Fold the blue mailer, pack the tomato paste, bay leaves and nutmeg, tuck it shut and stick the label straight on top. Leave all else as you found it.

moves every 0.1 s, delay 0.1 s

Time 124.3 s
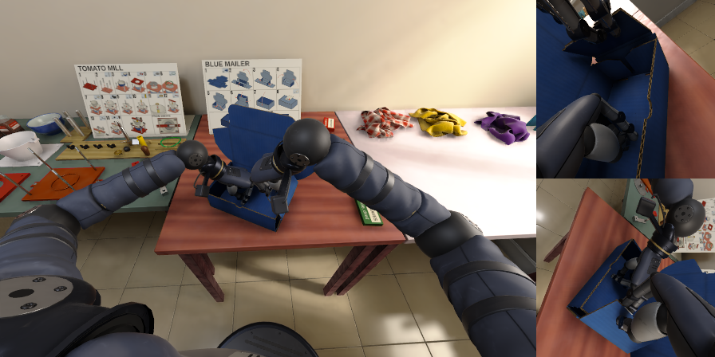C547 R507599328529593522410518540000t514540623i525551626m506553626r490543556l478542551e583584290 L483628344501600501402501480000t515449618i524457623m505463620r490458560l478459555e393590297

Li506491504
R500503502t504517494m500489495
R505500500500500502500t502508498i498495498m500495498 Lm494488508
R513495497501500504500t500499500i500501500m499500500
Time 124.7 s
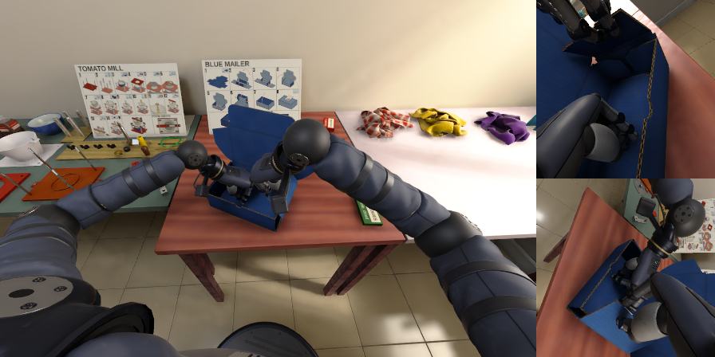C547 R507599328529593522410518540000t515539623i525551626m507553626r490543556l478542551e583584290 L483628344501600501402501480000t514449618i524457623m505463619r490458560l478459555e393590297

R521492493503499509500t500498500i500502500m499502500
R527490490506500514500t499497500i500503500m499503500
R532489487507500517500t499497499i500504500m500504499
R535489485507500517500t500491500i501514501m500510500r500499502l500499501
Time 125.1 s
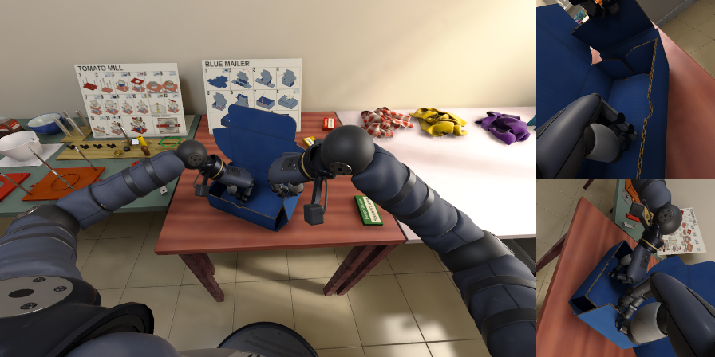C547 R516595324514595528409501541004t515536624i525554626m506556626r490543556l478542551e594588284 L483628344501600501402501480000t515449618i524457623m505464620r490458560l478459555e393590297

R535495488502499515500t500483500i500520500m500517499r500498506l501498505 Lm494487508
R533503493495497514500t501479501i500520500m500521500r500499505l500499503
R531507497490497514500t500486501i498514499m500515500r500499503l501498505
R531508497489497513500r500498504l500500503
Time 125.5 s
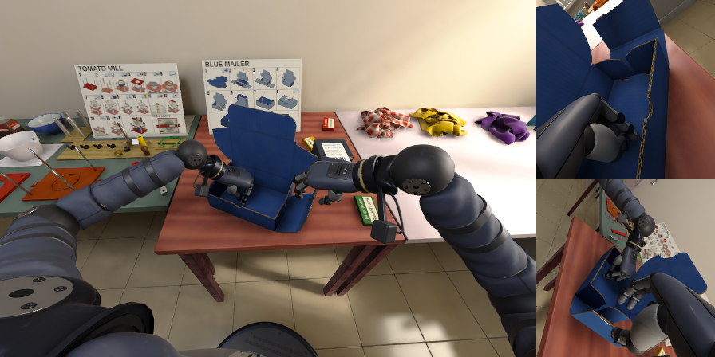C547 R530594319491596528410480539042t515518624i526575626m506575625r490541561l478540554e611596265 L483628344501600501402501480000t515449618i524457623m505464620r490458560l478459555e393590297

R528507497490497512500
R525507497491497511500l500500502
R516505499494498507500r500500502
R506503501
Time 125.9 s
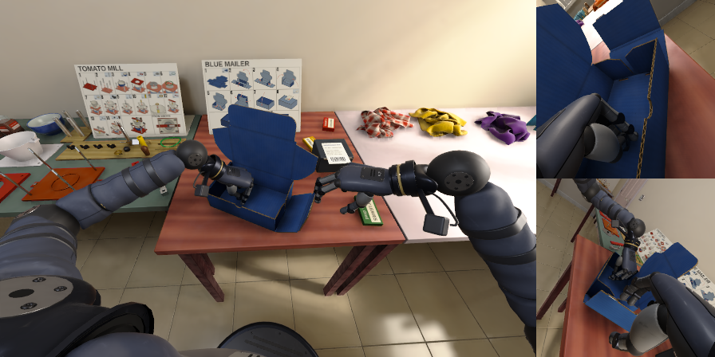C547 R542596317473595514413469538050t515514625i524579625m506579626r490539564l478540558e618599252 L483628344501600501402501480000t515449618i524457623m505464620r490458560l478459555e393590297

Rr500501501l501500501
Rr500501501
Lt494506501
R501507500500500501500l500499501
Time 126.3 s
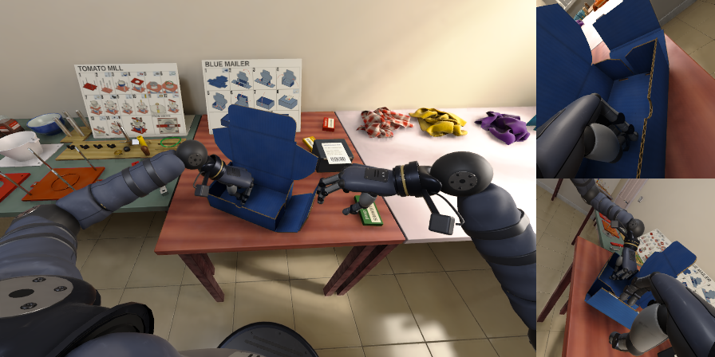C547 R542597317472595513413469538050t515514625i524579625m506579626r490540566l479540559e619599251 L483628344501600501402501480000t515449618i524457623m505464620r490458560l478459555e393590297

R503517499501500503500
R502526500502500504500
R499530502502500505500
R495528504502501505500
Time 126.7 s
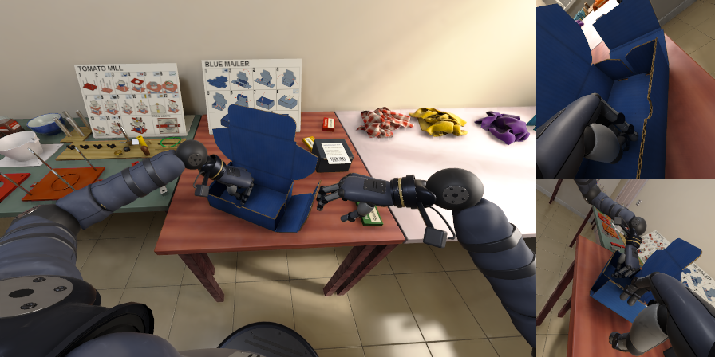C547 R543605316467593515415464538050t515514625i524579625m506579626r490540566l478539560e619603245 L483628344501600501402501480000t515450618i524457623m506464620r490458560l478459555e393590297

R493524504502501504500
R488513506503500507500
R482500509505500512500
R475493513507500515500
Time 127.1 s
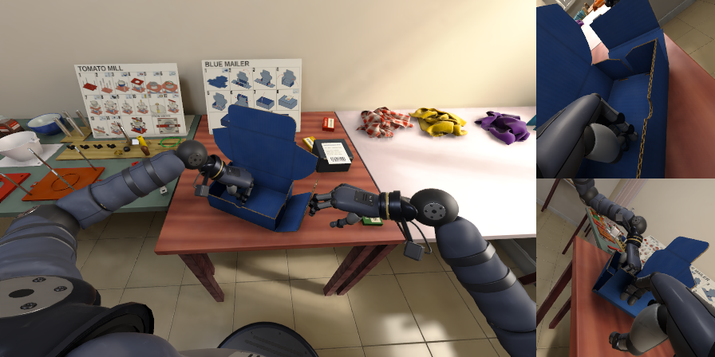C547 R538612318458589519419454536050t515514625i524579625m506579626r490540566l478539560e615610239 L483628344501600501402501480000t515450618i524457623m506464620r490458560l478459555e393590297

R469493516508500516500
R467497517507500515500
R467503516505500512500
R468505515
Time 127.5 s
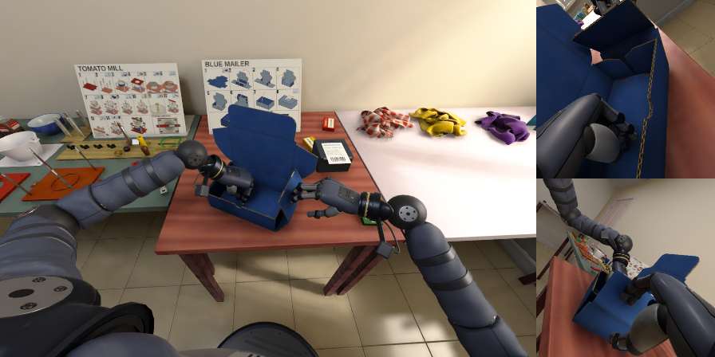C547 R524609325439574528432433530050t515514625i524579625m506579626r490540566l478539560e605618241 L483628344501600501402501480000t515450618i524457623m506464620r490458560l478459555e393590297

R470505514499500498500
R475503512496500492500e488495525
R480502510494500487500m501500500
R486502508493500485500
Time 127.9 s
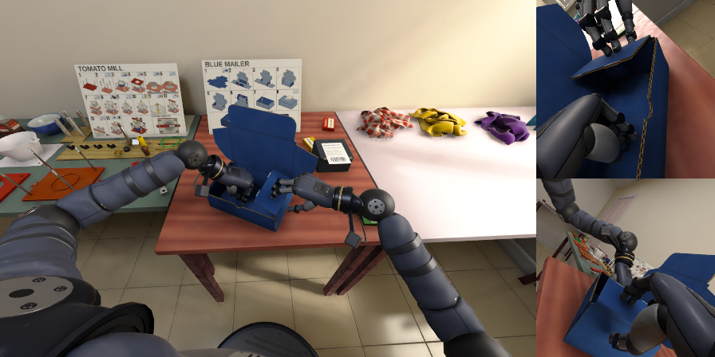C547 R512611330443578526429437532050t515514625i524579625m506579625r490540566l478539560e596621249 L483628344501600501402501480000t515450618i524457623m506464620r490458560l478459555e393590297

R490502506493500484500m501501500
R493501505493500484500m500501500
R494500504493501485500
R496501504495501490500
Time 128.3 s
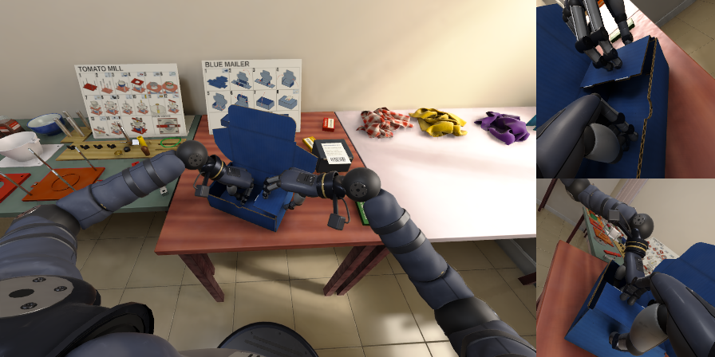C547 R509612331463591517417459537050t515514625i524579625m507580625r490540566l478539560e595613262 L483628344501600501402501480000t515450618i524457623m506464620r490458560l478459555e393590297

R498501503498500496500t501501499 Lm494487509
hold
hold
R498505501503500492500t500501500i500495500m500495500
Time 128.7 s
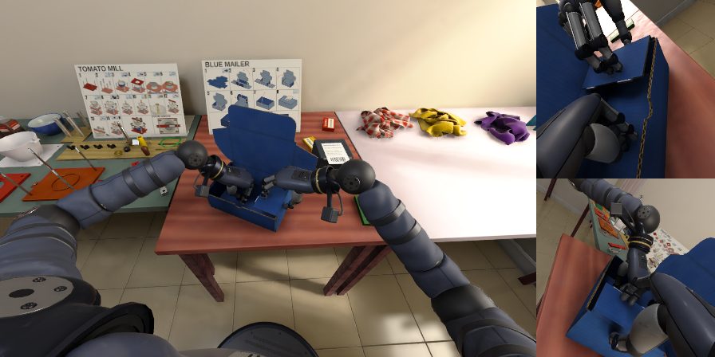C547 R509612331469594514414466538051t515513624i524579625m507580625r490540566l478539560e594610267 L483628344501600501402501480000t515450618i524457623m506465620r490458560l478459555e393590297

R498509500506500484500
R498512500507501482500i500495500
R498513500506502482500i500495500m500495500
R499511499506503483500i500501500m500495500
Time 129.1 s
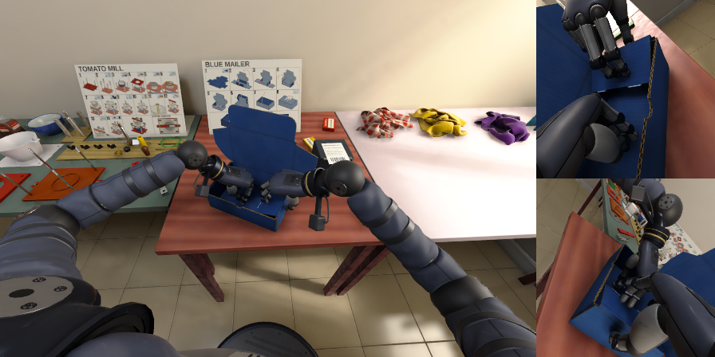C547 R509615331490597523409482537046t515514624i524575625m507575625r490540566l478539560e593607270 L483628344501600501402501480000t515450618i524457623m506465620r490458560l478459555e393590297

R499510499505503485500t500499500m500495500
R500508499502502490500m500495500
R501507500500501494500t500507500i499496500m500498500
R502506500499501497500t500509499i499494499m500497499r500500498l501501498
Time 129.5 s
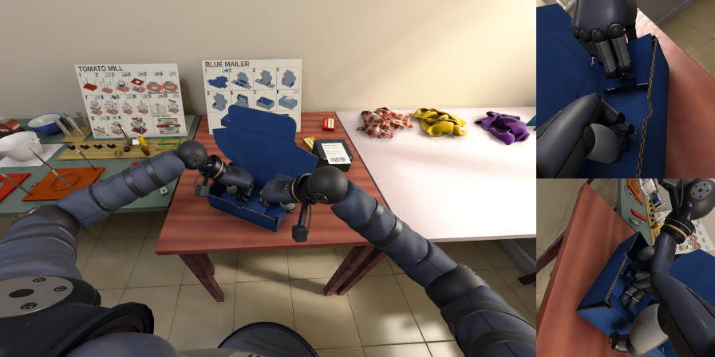C547 R510619331509595529408497540044t515514624i524576625m507570625r490540566l478539560e591605274 L483628344501600501402501480000t515450618i524457623m506465620r490458560l478459555e393590297

R503505500498501498500 Lm494487508
R503504500r500501498l500501498
R503502500t500501500i500498500r500501498
R505501500501499501500t500503500i500495500m500496499l500500499
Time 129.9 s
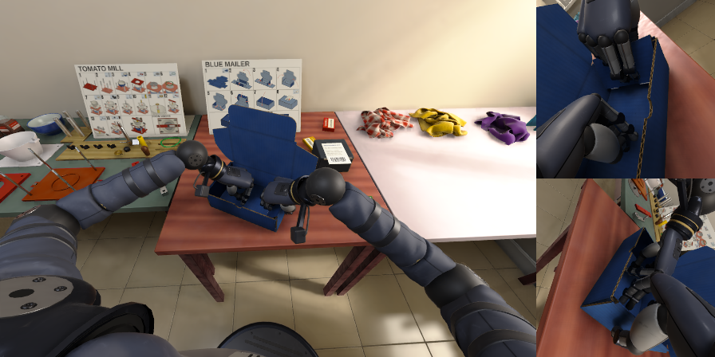C547 R511620330512596527409500541034t515522623i523572625m507570625r490541564l479540558e591605274 L483628344501600501402501480000t515450618i524457623m506465620r490458560l478459555e393590297

R505500501502498504500r500500499
R504500501503497508500t500503500m499495499
R504501500504497511500t500503500i499494499m499495499
R504501500506496514500
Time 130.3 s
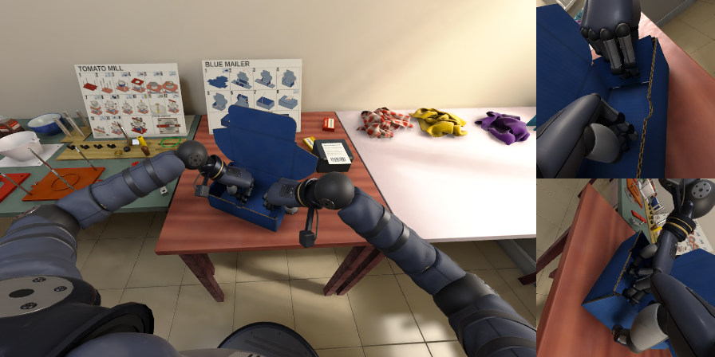C547 R512621330501595532408489537029t515526623i524571626m506568625r490541563l479540557e596608268 L483628344501600501402501480000t515450618i524457623m506465620r490458560l478459555e393590297

R503501500507495515500t500502500i500494499m500495499
R503501500507495515500t500503500i500493499m500494499
R504500500506495515500t500505499i500493499m500494499r500500499l500500499
R504501501506495515500t500506499i499493499m500493499
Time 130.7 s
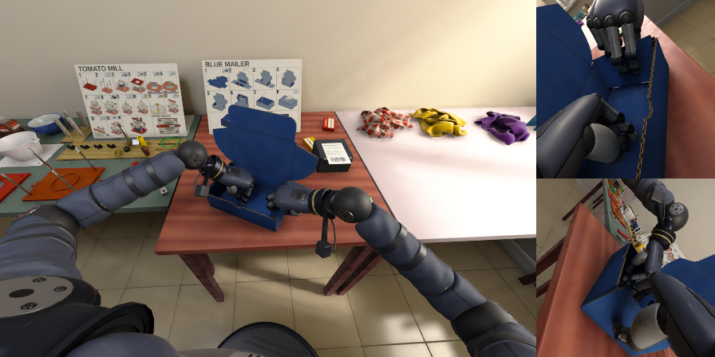C547 R512621329481590539410468529024t516528623i524568625m506566625r490541563l479540557e600611260 L483628344501600501402501480000t515450618i524457623m506465620r490458560l478459555e393590297

R503501501506495514500t500507499i499492499m500492498
R503501501504497509500t501508498i499491498m500492497r500500499l501500499
Rt501510498i499490498m500491497
Rt501511497i499489497m500490496r500501499
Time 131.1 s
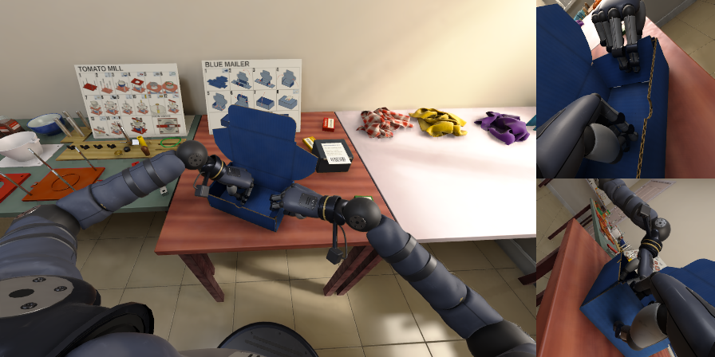C547 R512621330465583544415453521020t516530623i524566626m506564626r490541562l479540556e604613252 L483628344501600501402501480000t515450618i524457623m506465620r490458560l478459555e393590297

Rt501511497m499489496r500501499l500501499
Rt501513497r500501498l500501498
Rt501513496i498489496m499489495
Rt501514496m499488495
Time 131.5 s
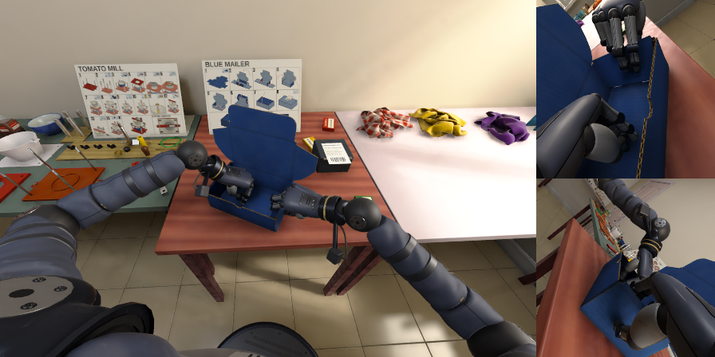C547 R512621330465583544415453522019t516530623i524566626m506563626r490542560l479541554e604614252 L483628344501600501402501480000t515450618i524457623m506465620r490458560l478459555e393590297

Rt501515495i498488496m500488494
Rt501516495i498487496m500487494r500500499
Rt502517495
Rt502518494i498487496m499486493l500500499
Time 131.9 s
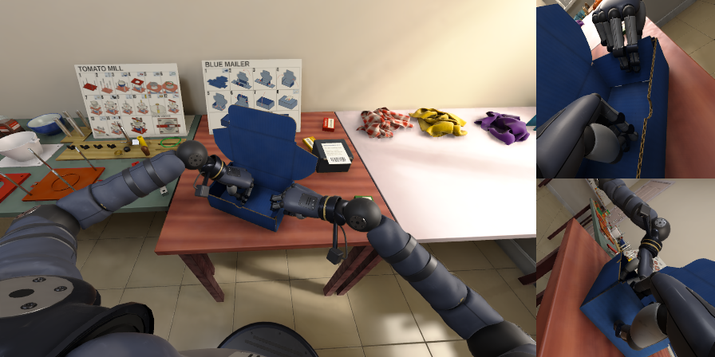C547 R512621330465583544415453522018t516531623i524565625m507563626r490542559l479541554e604614252 L483628344501600501402501480000t515450618i524457623m506465620r490458560l478459555e393590297

hold
Rt502520493i498486495m498485493r499501499
hold
Rt502522492i498485495m498484492
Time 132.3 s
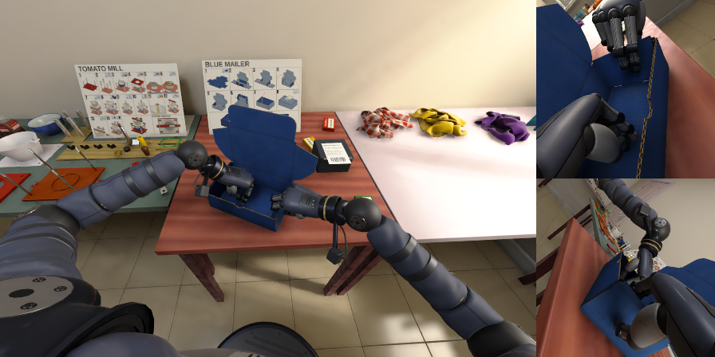C547 R512621330465583544415453522017t516531623i524565625m506563626r490542558l478541553e604613252 L483628344501600501402501480000t515450618i524457623m506465620r490458560l478459555e393590297

hold
R500499502500500501500t503524491i498484495r500500499l500501499
R501502502497500504500i498484494m500484491
R501505501493500507500t503525490m500483491r500501499
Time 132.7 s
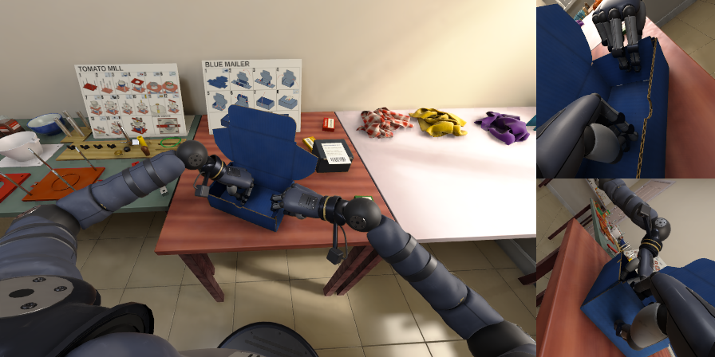C547 R512621329465583543415453522016t515532623i524564626m505562626r490542557l478541552e604614252 L483628344501600501402501480000t515450618i524457623m506465620r490458560l478459555e393590297

R501509501491500506500
R500513501489500503500
R500516502487501498500t506526489r500500498l500500499
R500518502486501495500t506526489m500487492r500499499
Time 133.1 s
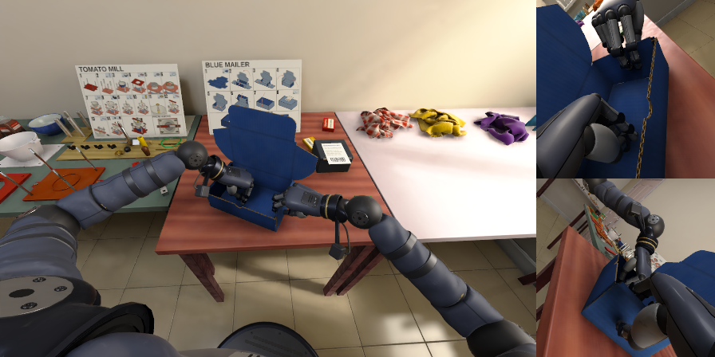C546 R512621330461585535418451528010t512533622i524558624m505558625r489544558l478542552e604613253 L483628344501600502402501480000t515450618i524457623m506465620r490458560l478459555e393590298

R499519502485501493500t506527489i498488496m500487494
R498520503484501493500r501499499
R499519503487500496500
R499520501490500499500t506526489i497487495m498486492r501499499
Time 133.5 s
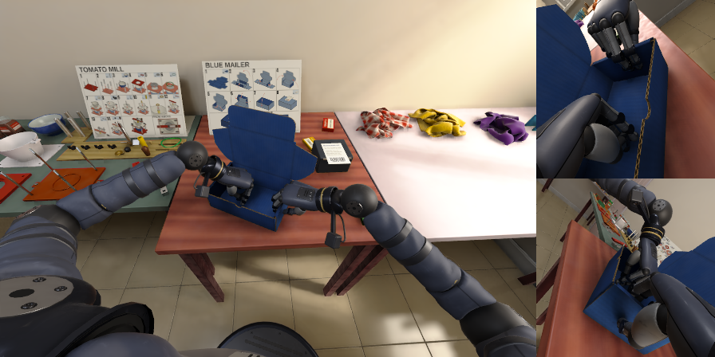C546 R513622330470592524414463535004t512536622i524555624m507555625r489545557l478542551e603610260 L483629344501600502402501480000t515450618i524457623m506465620r490458560l478459555e393590298

hold
hold
hold
hold
hold
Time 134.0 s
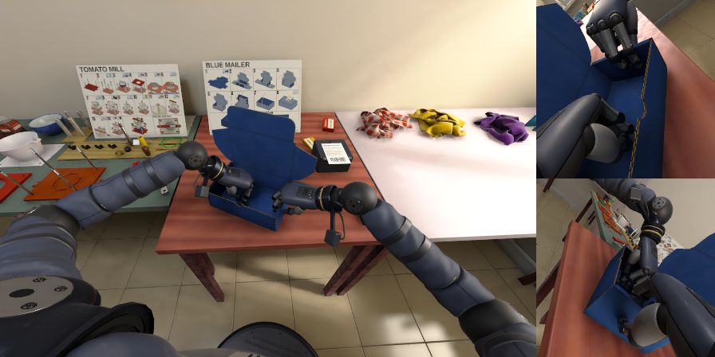C546 R513622330470593523414464535004t511536622i524555624m504555625r490545557l478542551e603610261 L482629344501600501402501480000t515450618i524457623m506465620r490458560l478459555e393590298

hold
hold
R500524502490499497500
R500526503487499494500t506521492i497491496m501489494
R499528502486500493500t506517494i498493497m501491495r500499499
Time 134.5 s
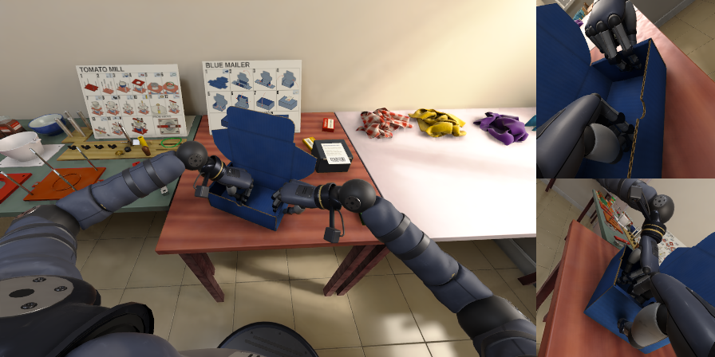C546 R513622330473594520413467536004t511536622i524555624m504555625r490545557l478542551e602609262 L482629344501600501402501480000t515450618i524457623m506465620r490458560l478459555e393590298

R499529501486500493500t505514496i498494498m501492496
R500530501488500495500t505512497i499495498m501494497
R502530501t504512497i499497499
Rt504511497m500496498
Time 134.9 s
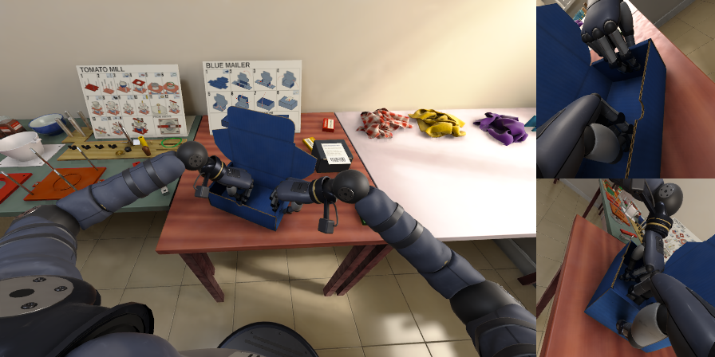C546 R512622331480597514411476538005t512534623i523554624m506554624r490544556l478542551e601606268 L483629344501600501402501480000t515450618i524457623m506465620r490458560l478459555e394590298

Rt504510497
Ri500498499m500497498
Rt504509498
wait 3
R503521500495501499500t503508498i499499499m500498499
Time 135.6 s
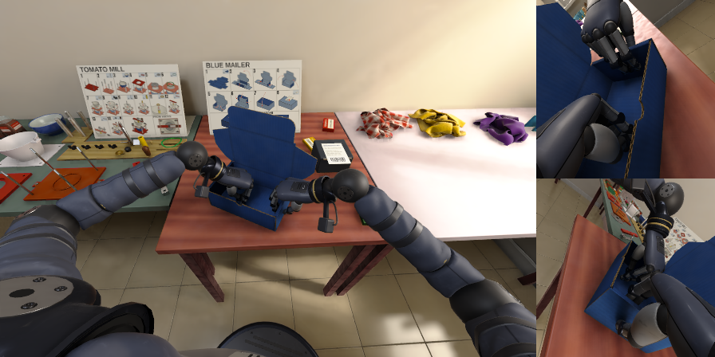C546 R512622331480597514410477538006t512533623i523554624m506554624r490544556l478542551e600606268 L483629344501600501402501480000t515450618i524457623m506465620r490458560l478459555e394590298

R503512500497501499500t501503500i500499500m500499500
R502503501499501500500t500499500i501500500m500500499
R502493501501501500500t500497500i500501500m500501499
R501482501500501498500t500496500i500502500m500502499
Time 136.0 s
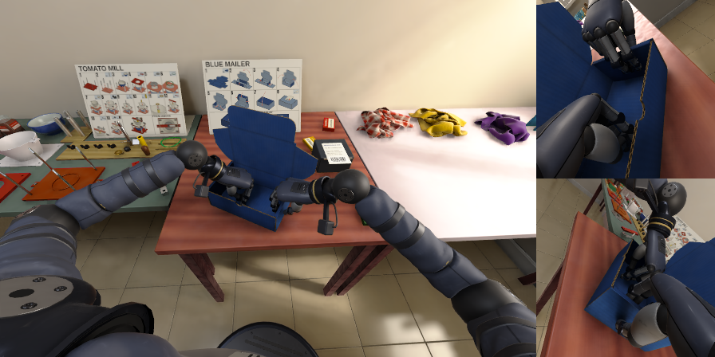C547 R513621329483597515410478538008t513533624i524557625m507556625r490544556l478542551e601605267 L483628343501600501402501480000t515450618i524457623m506465620r490458560l478459555e393589297

R500474501499501496500t500495500i500503499m500503499
R500470501498501495500t501494501i500508500m500509500r500499502l501499503
R500471502498501495500t502497500i500509500m499511500r500498505
R500483502498500497500t502498501i500507501m499507501r500496505l501498506
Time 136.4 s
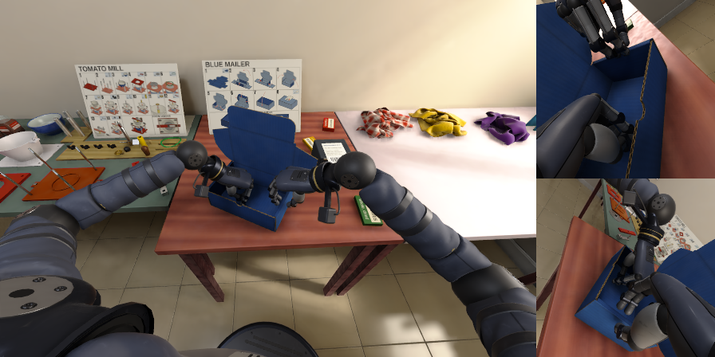C547 R513609329489598515410484540020t513527624i524563625m507563624r490543557l478541552e600599273 L483628343501600501402501480000t515450618i524457623m506465620r490458560l478459555e393590297

R500496502r500498505l500499504
R500501502r500501503l500500503
R500502502500500500500r500501503l500500502
R499500502500501500500t501502500r500499503l501499503
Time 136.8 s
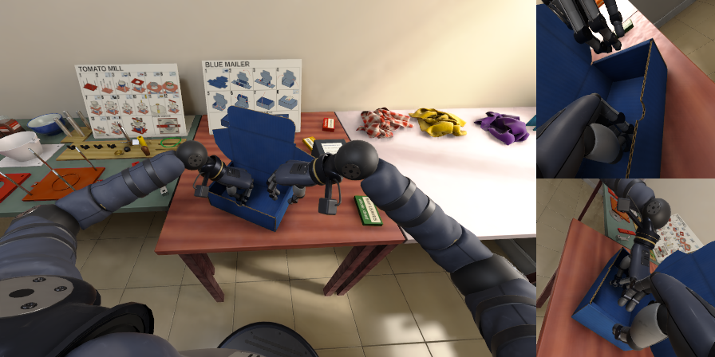C547 R513606329491599514409486540026t515526625i524568625m506568625r490541563l478540557e600596276 L483628343501600501402501480000t515450618i524457623m506465620r490458560l478459555e393590297

R499492502500507501500t500501500i500499500m500499500r500500502l500500501
R499483503499514503500t500501500r500499501l500500501
R499478503499517503500r500500501
R499477503499517503500
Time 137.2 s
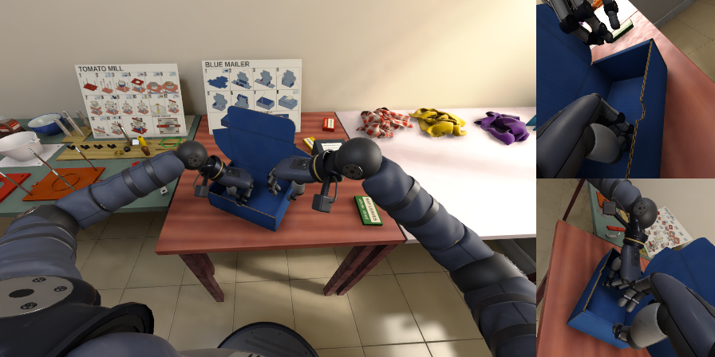C547 R513600329490598515416484552024t515527625i524567625m506567625r490541565l478540559e599595277 L483628343501600501402501480000t515450618i524457623m506465620r490458560l478459555e393590297

R499477503499517503500
R498477503499518503500
R498477504499518503500
R498478505499517503500
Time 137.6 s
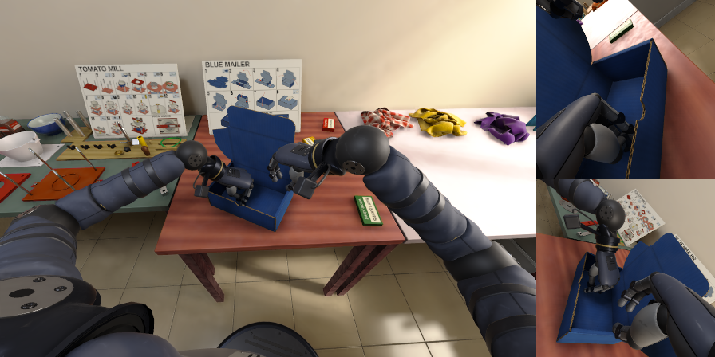C547 R512588330490598517437480575024t515527625i524567625m506567625r490540566l478540559e595590282 L483628343501600501402501480000t515450618i524457623m506465620r490458560l478459555e393590297

R497478506499517503500
R496478507500518503500e488482515
R495479509499518503500e491474516
R495480511499517503500e493469515
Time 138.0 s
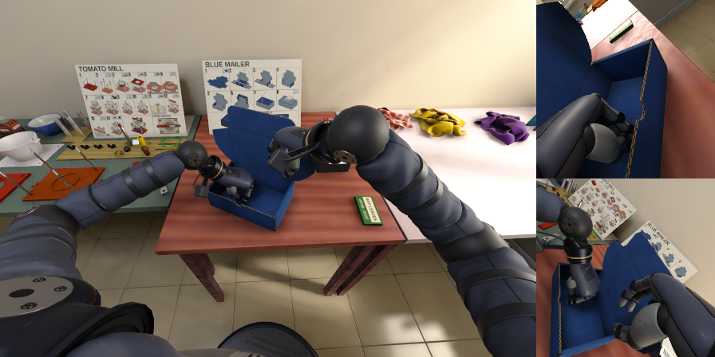C547 R511579331489598519457478588024t515527625i524567625m506567625r490540566l478540559e591585287 L483628343501600501402501480000t515450618i524457623m506465620r490458560l478459555e393590297

R494481512499517503500e492467514
R494481513499517503500e490466513
R494481513499517503500e488465512
R494480513499518503500e488465510
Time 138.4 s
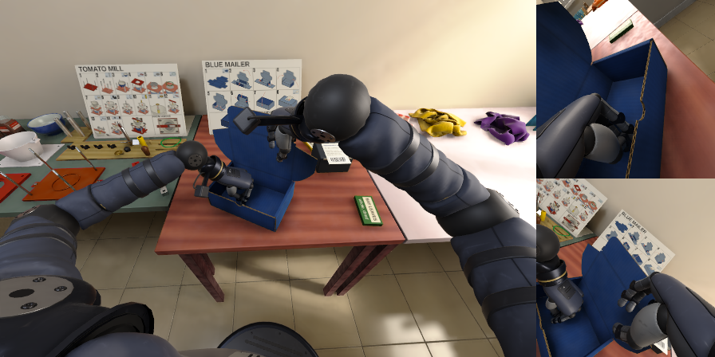C546 R508568336490597521486478597024t515527625i524567625m506567625r490540566l478540559e586567294 L483628343501600501402501480000t515450618i524457623m506465620r490458560l478459555e393590297

R493480513499518503500e484465509
R493480514500517503500e485465507
R494481514500517503500e483466505
R494480514499517504500e482465503
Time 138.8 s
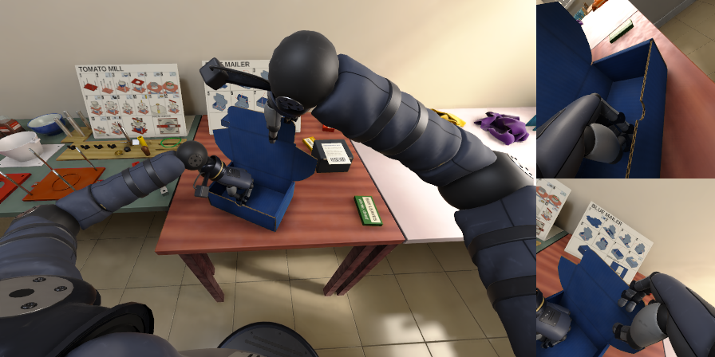C547 R505560341491597523510478597024t515527625i524567625m506567625r490540566l478540559e581556297 L483629343501600501402501480000t515450618i524457623m506465620r490458560l478459555e393590297

R494482514499517504500e482466501
R497484518499517503500e483468499
R501492524499513502500e490473497
R506502529500509501500e497479496
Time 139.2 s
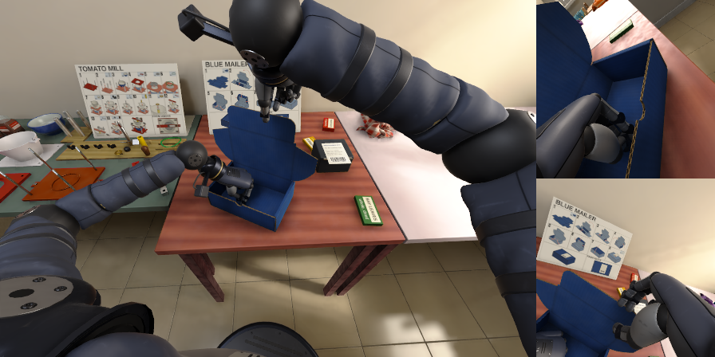C547 R503552347492597523536481591024t515527625i524567625m506567625r490540566l478540559e573540298 L483628343501600501402501480000t515450618i524457623m506465620r490458560l478459555e393590297

R509507527500505501500e503485496
R509509521e507490496
R506507512e505495498
R502503506
